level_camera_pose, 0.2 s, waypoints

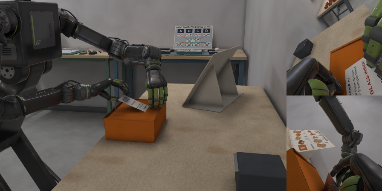R -89 315 1167, 79 60 9, 49 -72 50, 15, tips 12 44 122, 22 74 126, 5 76 124, -13 73 122, -27 69 109. L 30 338 1138, 2 100 -9, -10 9 99, 0, tips 15 -58 118, 22 -46 123, 5 -48 124, -13 -51 122, -27 -53 109. Base. Camera 434, -1 25 97, 100 2 0
R478579542579560509549428550015t500500500i500500500m500500500r500500500l500500500 L507584534502600491490509599000t500500500i500500500m500500500r500500500l500500500 B500500500

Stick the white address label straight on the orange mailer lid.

R472574540579561509549429550014t501501500i501500500l499500500 L507585535501600491490509599000t505482488i497514492m500508496
